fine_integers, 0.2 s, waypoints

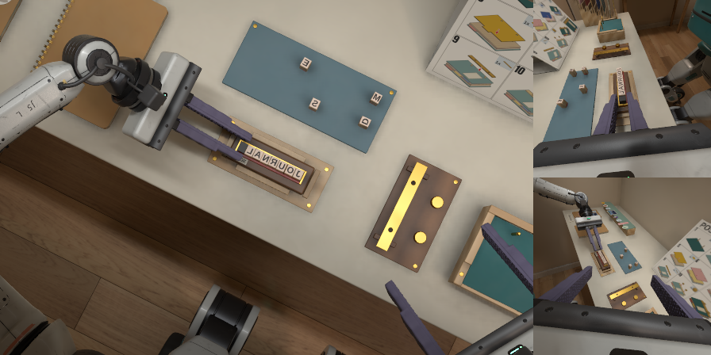R 391 -78 252, 42 69 -59, 85 -53 -1, 128. L 424 234 56, 2 -81 -59, -100 -2 0, 21. Base. Camera 306 126 1303, 8 4 -100, 46 -89 0
39073,-7823,25234,-21538,-11964,-10848,12800,42399,23382,5634,16800,-16378,8536,2072,0,0,0

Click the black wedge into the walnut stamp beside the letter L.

39070,-7829,25215,-21539,-11963,-10847,12800,42378,24500,8034,16802,-16383,8541,4072,-4,-3,0
